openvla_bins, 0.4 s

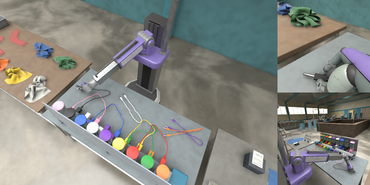R -592 -37 1553, -62 48 63, 2 -79 62, 0, tips 15 40 121, 17 64 122, 6 34 82, -8 30 72, -16 30 63. Base. Camera 1309, 6 -56 -83

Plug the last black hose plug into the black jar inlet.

130 119 114 128 128 126 0 128 128 129 128 128 128 128 128 125 128 127 124 128 128 126 128 128 128
